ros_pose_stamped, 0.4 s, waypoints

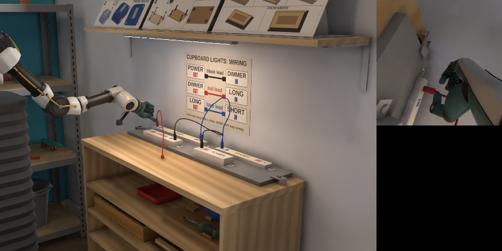R 722 -217 66, 77 -34 -53, 40 92 0, 10, tips 18 29 106, 18 65 108, 6 44 74, -10 40 66, -21 39 60. Base. Camera -561 -1989 568, 63 74 -24, 77 -64 0
pose: {position: {x: 0.7224, y: -0.2170, z: 0.0664}, orientation: {x: 0.179, y: 0.857, z: -0.101, w: 0.473}}
gripper: {position: 0.0104}
thumb: {thumb_x: 0.0176, thumb_y: 0.0290, thumb_z: 0.1063}
index: {index_x: 0.0179, index_y: 0.0651, index_z: 0.1076}
middle: {middle_x: 0.0061, middle_y: 0.0438, middle_z: 0.0742}
ring: {ring_x: -0.0096, ring_y: 0.0401, ring_z: 0.0661}
little: {little_x: -0.0210, little_y: 0.0395, little_z: 0.0596}
base: {forward: 0.0000, left: 0.0000, turn_left: 0.000}

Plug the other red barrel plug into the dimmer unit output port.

pose: {position: {x: 0.7101, y: -0.2113, z: 0.0672}, orientation: {x: 0.179, y: 0.857, z: -0.101, w: 0.472}}
gripper: {position: 0.0105}
thumb: {thumb_x: 0.0176, thumb_y: 0.0275, thumb_z: 0.1063}
index: {index_x: 0.0174, index_y: 0.0656, index_z: 0.1077}
middle: {middle_x: 0.0062, middle_y: 0.0436, middle_z: 0.0741}
ring: {ring_x: -0.0096, ring_y: 0.0401, ring_z: 0.0663}
little: {little_x: -0.0212, little_y: 0.0395, little_z: 0.0593}
